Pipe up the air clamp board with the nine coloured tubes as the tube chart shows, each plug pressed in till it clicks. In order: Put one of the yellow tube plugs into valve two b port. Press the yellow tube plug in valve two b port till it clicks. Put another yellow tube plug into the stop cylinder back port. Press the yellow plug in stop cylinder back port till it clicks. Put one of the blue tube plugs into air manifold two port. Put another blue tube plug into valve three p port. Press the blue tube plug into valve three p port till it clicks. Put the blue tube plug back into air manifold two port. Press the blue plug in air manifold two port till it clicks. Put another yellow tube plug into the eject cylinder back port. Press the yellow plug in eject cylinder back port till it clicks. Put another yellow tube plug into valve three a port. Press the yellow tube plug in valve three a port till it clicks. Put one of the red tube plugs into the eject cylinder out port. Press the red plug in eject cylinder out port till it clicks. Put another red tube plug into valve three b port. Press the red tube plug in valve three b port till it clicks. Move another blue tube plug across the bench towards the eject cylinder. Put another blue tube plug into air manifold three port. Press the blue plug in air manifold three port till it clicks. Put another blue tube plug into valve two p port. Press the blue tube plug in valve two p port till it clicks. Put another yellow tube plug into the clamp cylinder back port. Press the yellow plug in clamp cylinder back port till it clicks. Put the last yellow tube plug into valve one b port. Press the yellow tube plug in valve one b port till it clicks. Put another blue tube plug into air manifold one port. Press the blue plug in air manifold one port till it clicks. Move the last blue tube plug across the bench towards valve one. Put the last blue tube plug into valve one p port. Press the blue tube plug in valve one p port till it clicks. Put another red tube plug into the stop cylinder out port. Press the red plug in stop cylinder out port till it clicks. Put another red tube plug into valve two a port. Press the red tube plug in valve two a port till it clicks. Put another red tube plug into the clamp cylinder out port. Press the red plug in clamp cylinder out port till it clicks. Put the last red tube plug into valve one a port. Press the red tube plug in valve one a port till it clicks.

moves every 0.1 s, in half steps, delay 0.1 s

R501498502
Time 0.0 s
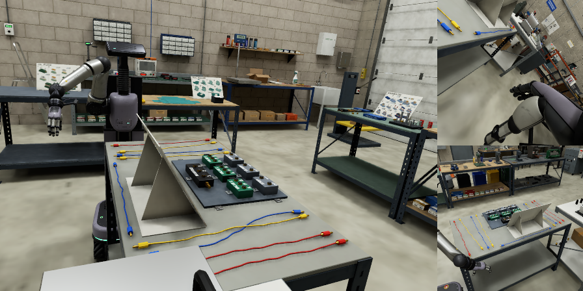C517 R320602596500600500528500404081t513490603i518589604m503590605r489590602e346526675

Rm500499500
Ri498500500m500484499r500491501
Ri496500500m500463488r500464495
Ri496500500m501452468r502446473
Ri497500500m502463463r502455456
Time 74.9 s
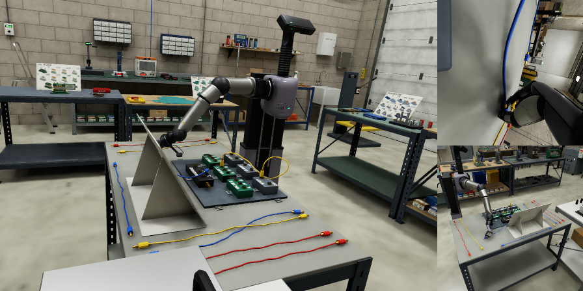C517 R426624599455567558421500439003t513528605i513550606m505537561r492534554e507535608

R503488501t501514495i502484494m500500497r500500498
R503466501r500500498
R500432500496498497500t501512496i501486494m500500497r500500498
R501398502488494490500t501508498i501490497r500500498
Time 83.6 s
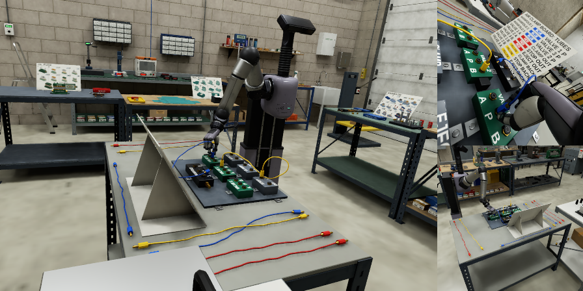C517 R503609582509598484439493421011t512523604i513556606m506536561r492534555e536498605

R471404522504500495500t500501500i500499500
R478398518504500495500
R489408513504500495500e513430588
R495428507504500495500e517450570
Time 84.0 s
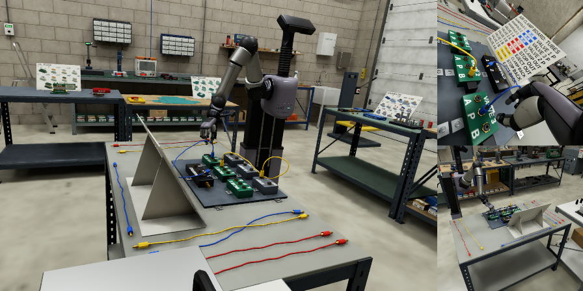C517 R498595585511598487439497421011t512522605i512556606m506536563r492534556e535486618

R496450502505500497500e514468547
R499472498
hold
hold
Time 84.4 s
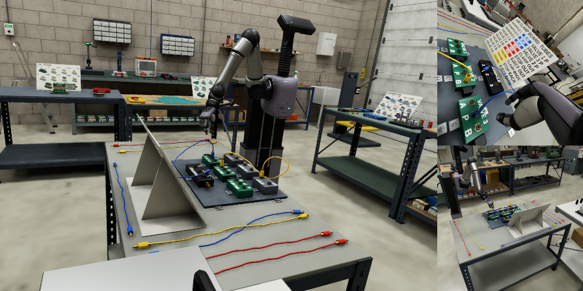C517 R497585586513599490439500421011t512523605i512556606m506536563r492534556e538479628

R503498501
hold
hold
B504500501
B514499504
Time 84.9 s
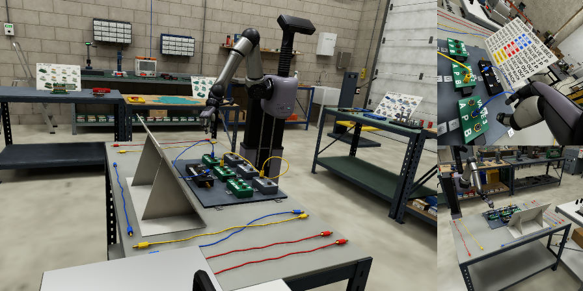C517 R497584586513599490439500421011t512523605i512556606m506536563r492534556e538478628

B526499508
B538499512
B549499516
B557498518
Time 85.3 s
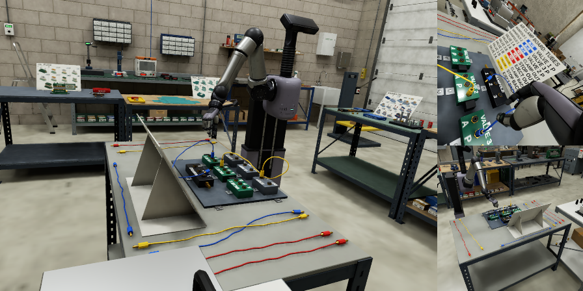C517 R503584572514599490441500419011t512523605i512556606m506536563r492534556e541478617

B562498520
B564499520
B564499520
B561499519
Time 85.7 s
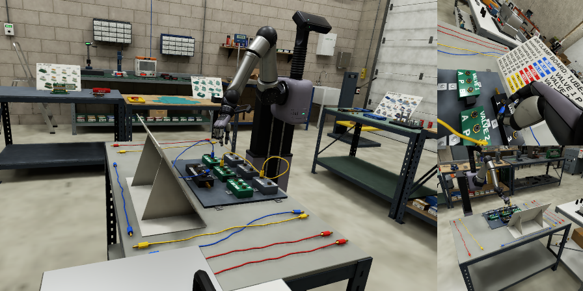C517 R516585540514599491446500416011t512523605i512556606m506536563r492534556e551478589

B555499518
B547499516
B538499513
B527499508
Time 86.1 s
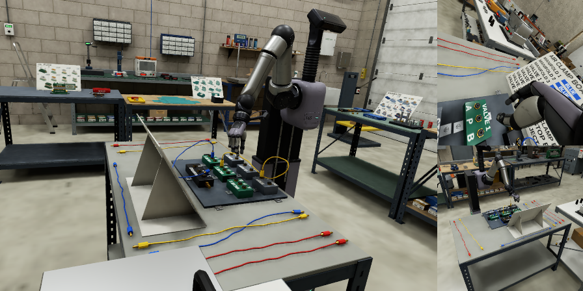C517 R529585513515599492451500413011t512523605i512556606m506536563r492534556e562478564

B514499504
hold
hold
hold
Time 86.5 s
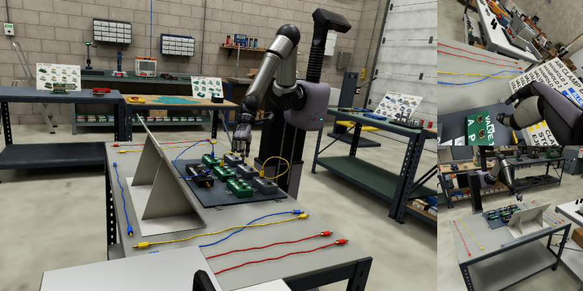C517 R532585508515599492452500412011t512523605i512556606m506536563r492534556e565478556

hold
hold
hold
hold
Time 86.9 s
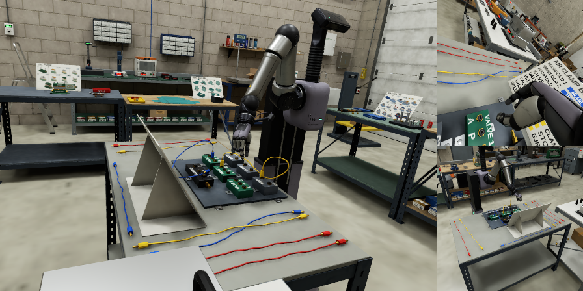C517 R532585508515599492452500412011t512523605i512556606m506536563r492534556e565478556

hold
R492498511503510505500e532504483
R480498518507522512500e564512466
R468498526516538521500e592520456
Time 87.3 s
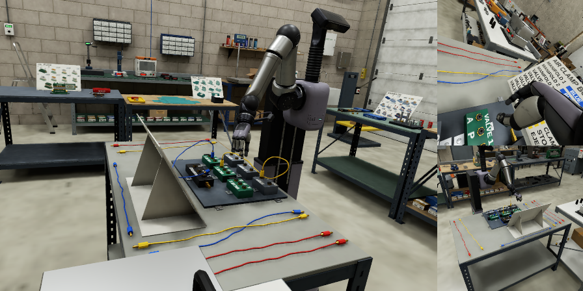C517 R531585509513599492449500414011t512523605i512556606m506536563r492534556e566478555

R464498530521550527500e601526455
R461498532528560531500e593530462
R459500533532566531500
R458500531537568528500
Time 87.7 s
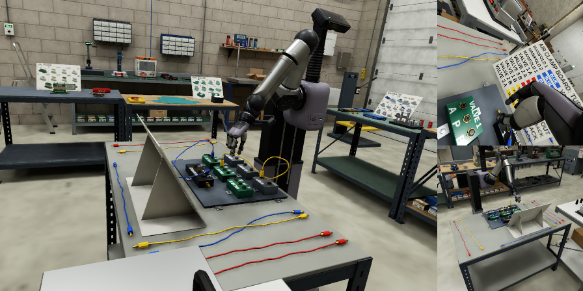C517 R524585514497600504426501432011t512523605i512556606m506536563r492534556e582482548

R459500529541570526500
R459500529544570522500
R459500529545570517500
R457502530547570511500
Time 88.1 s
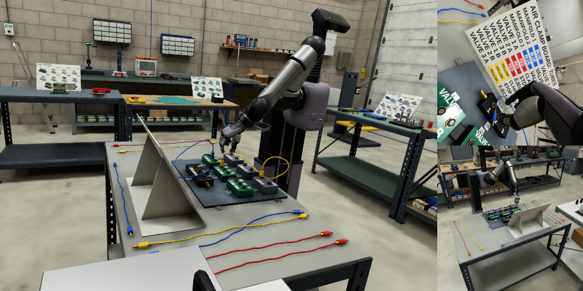C517 R516585520490595530405500467011t512523605i512556606m506536563r492534556e587488542

R455504531548570506500
R454508533548570501500
R451510535548570497500
R449518536547570491500
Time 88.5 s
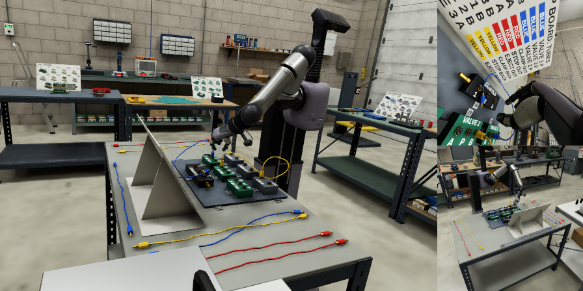C517 R508586526505583556400501508011t512523605i512556606m506536563r492534556e577496534

R448524539545568487500
R453534534540562486500
R463540529533552485500
R478542518521534489500
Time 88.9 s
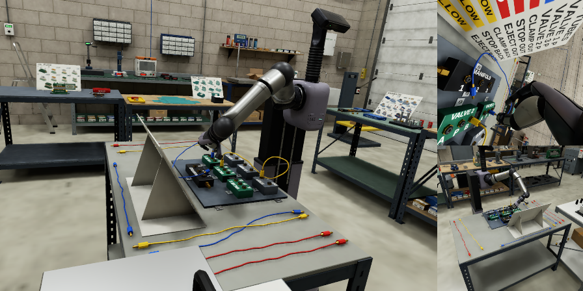C517 R500590532535565568411500546011t512523605i512556606m506536563r492534556e559513527

R490538512511518494500
R498528505
R502518504
hold
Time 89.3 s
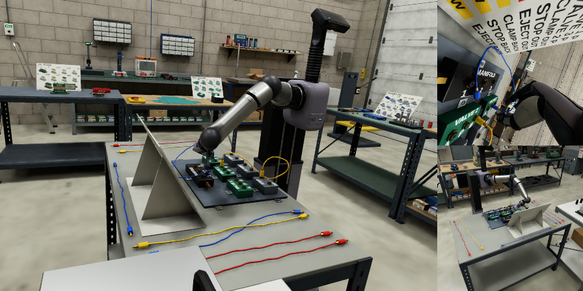C517 R499596533545558568417500556011t512523605i512556606m506536563r492534556e550525526

hold
hold
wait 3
R502498499
hold
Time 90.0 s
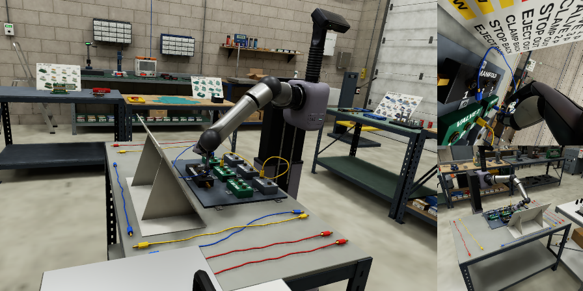C517 R499597533545559567417500555011t512523605i512556606m506536563r492534556e549525526

hold
hold
R502518504492500506500e496498502
R501540506485498510500
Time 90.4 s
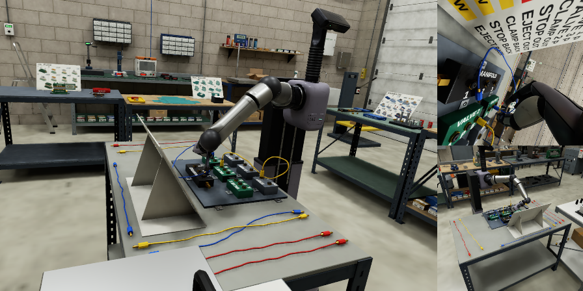C517 R499597533545559567417500555011t512523605i512556606m506536563r492534556e549526526

R502562508483498511500
R501570506
R502562504493500504500
R501548502496500502500
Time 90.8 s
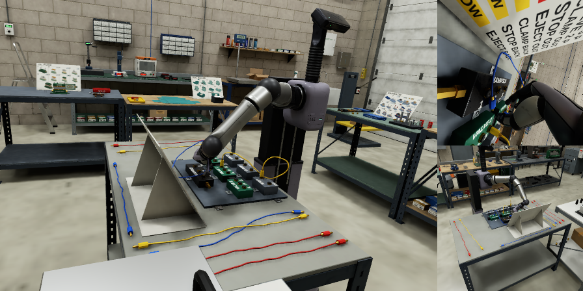C517 R499607534541566563416500555011t512523605i512556606m506536563r492534556e549527526

R501530502
R503518501
hold
hold
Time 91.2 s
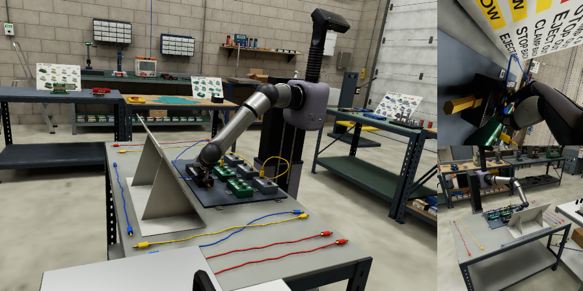C517 R499613534541567562416500555011t512523605i512556606m506536563r492534556e548532526

hold
R501498502
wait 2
Rt500505500i501494500
R501498502498500501500
Rt500505500i501494500
Rt500505500i500494500
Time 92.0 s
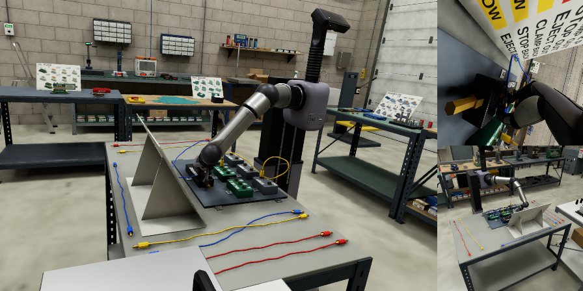C517 R498613534541567562416500555006t512526605i513552606m506536563r492534556e548532526

Rt500502499i500497499
Rt501506498i501493497m500500499r500500499
Rt501507498i501493497m500500497r500500497
Rt501506498i501495498
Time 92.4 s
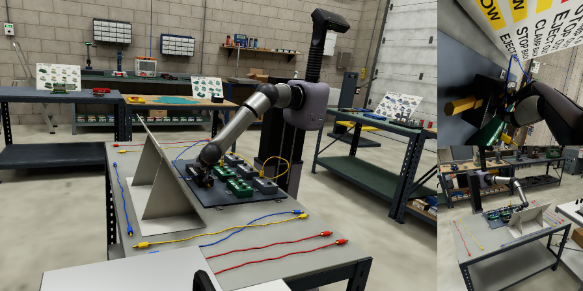C517 R498613534541567562416500555004t512527605i513550606m506536563r492534555e548532526

R503486501i501494498m500500497
R503464501t500506498m500500497r500500498
R502444504494506506500r500500498
R502430504482516514500m500500497r500500498
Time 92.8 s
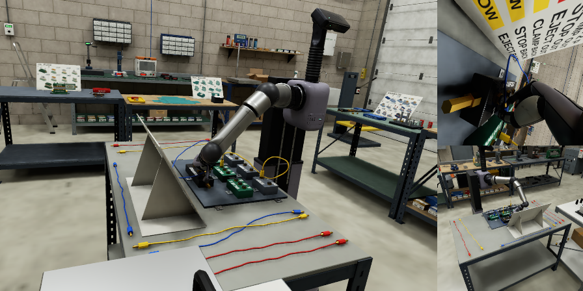C517 R498611534541567562416500555003t513527604i513550605m506537559r492534552e549530526

R502430508470528525500r500500498
R502436508460538535500m500500498r500501498
R503442510456542541500
R505448509456546546500e536420521
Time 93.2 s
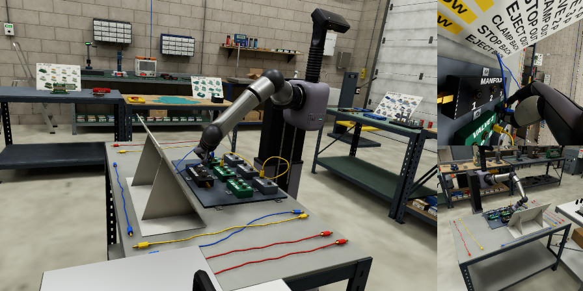C517 R499601534539580546424499565003t512527604i513550605m506537556r492534550e552517528

R506452508458546549500e543430518
R506456508462546552500
R506458508466546555500
R505458509471546556500
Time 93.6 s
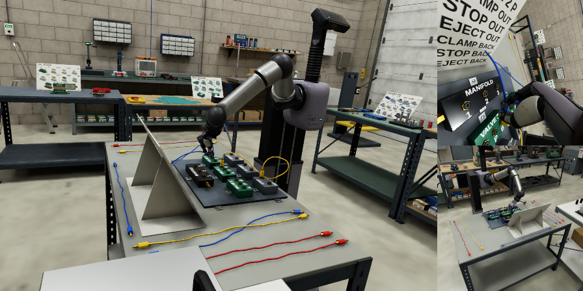C517 R499593534522596515444500583003t512527604i513550605m506537556r492535549e559505531

R503460510475546559500
R499464512480546560500
R494474514484546563500
R487488518486546564500t502507498m500501499
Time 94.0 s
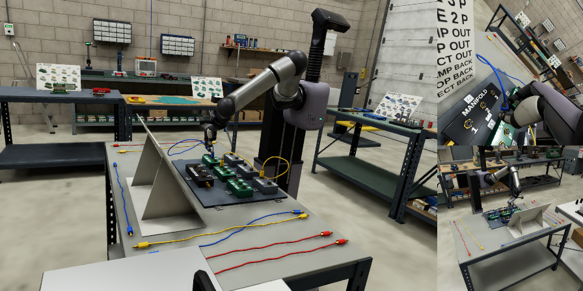C517 R498587535489599497469500595003t512527604i513550605m506537556r492535549e572502530

R487506518491544564500t502508498i501493498r500501499
R488526516495544564500t502507498i501494498m500501498
R492542511500542559500m500500499
R496554505501534549500
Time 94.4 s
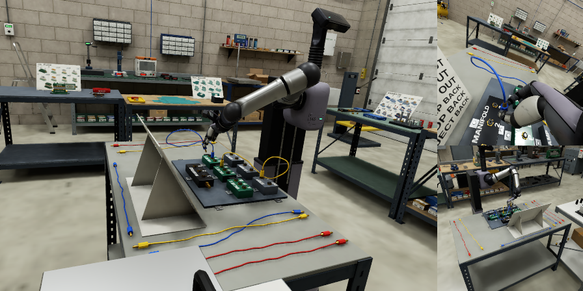C517 R494587538453588499496499600004t513528604i513550605m506538555r492536548e582513524

R499554503501524536500
R502550504
R502538504
R502524504
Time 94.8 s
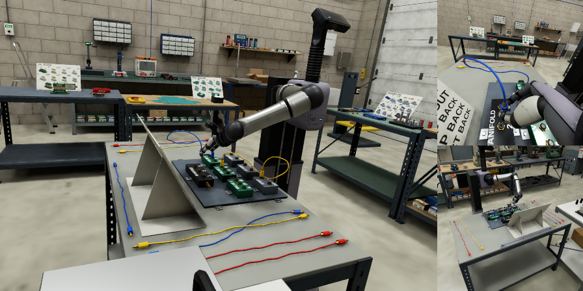C517 R493595538434575509512499599004t513528604i513550605m506538554r492536548e586531520

R501512502
R501504502
hold
hold
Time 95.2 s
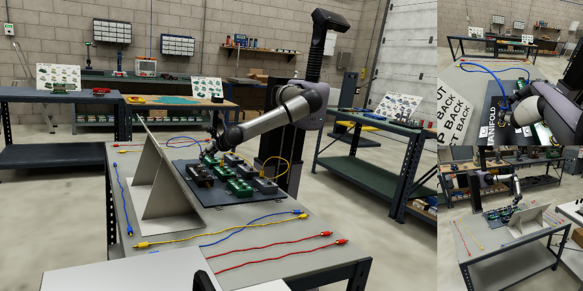C517 R493599539434574509513500599004t513528604i513550605m506538554r492536548e586533520

hold
hold
hold
hold
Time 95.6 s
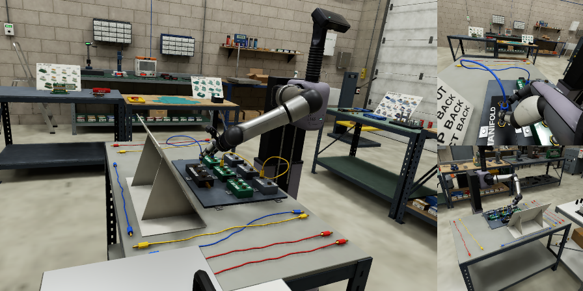C517 R493599539434574509513500599004t513528604i513550605m506538554r492536548e586533520

R500506504505500504500
R497516506509500509500
R497526506510500510500
R498532505508500507500e500556500
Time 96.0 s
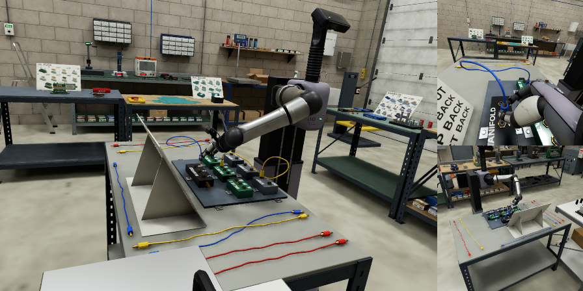C517 R493600539432573511513498599004t513528604i513550605m506538554r492536548e586536520

R500530504e505546502
R502524504e501536502
R501518502e498518501
R501514502
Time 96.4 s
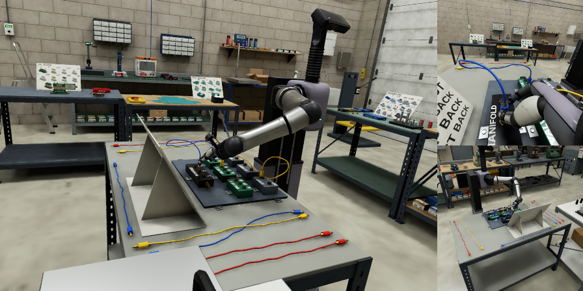C517 R492605540430570513513494599004t513528604i513550605m506538554r492536548e587544520

R501510502498500496500
R499504503500502491500
R498500501497502477500t500507498i501493498m500500501
R496498502495502464500t499508498i501491498m499500500
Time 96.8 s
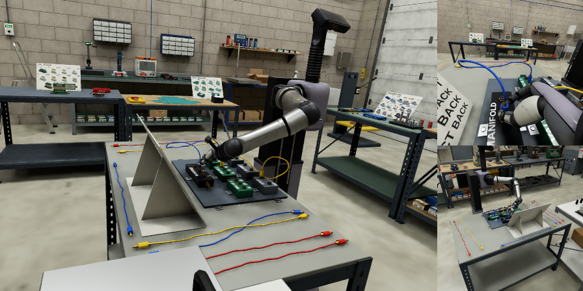C517 R492607540431571513513495599003t514528604i513550605m506538554r492536548e585544520

R494498501493502456500t499509497i501490497m500500499r500500499
R494498501493502452500t499511496i502489496
R494498501493502449500t499512496i502487495
R494498501493502449500t500514496
